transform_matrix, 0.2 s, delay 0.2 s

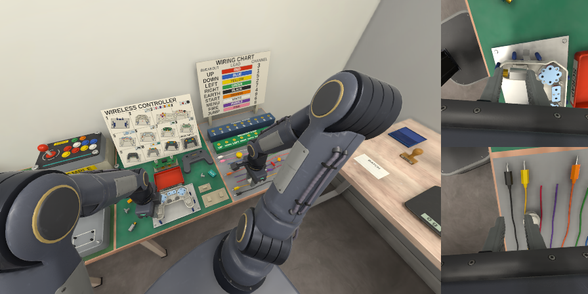R 256 -379 882, 0 0 -100, 97 -25 0, 28. L 386 10 876, 0 0 -100, 88 -48 0, 33. Base. Camera 35 -49 1528, 53 -40 -75, -60 -80 0
right matrix: 0.252 0.968 0.003 0.256 0.968 -0.252 0.003 -0.379 0.004 0.002 -1.000 0.882; gripper: 0.028
left matrix: 0.483 0.876 -0.002 0.386 0.876 -0.483 0.000 0.010 0.000 -0.002 -1.000 0.876; gripper: 0.033
base: 0.000 0.000 0.000

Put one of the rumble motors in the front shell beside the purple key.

right matrix: 0.252 0.968 0.003 0.256 0.968 -0.252 0.003 -0.378 0.004 0.002 -1.000 0.882
left matrix: 0.431 0.902 0.004 0.387 0.902 -0.431 -0.003 0.002 -0.001 0.005 -1.000 0.865; gripper: 0.029
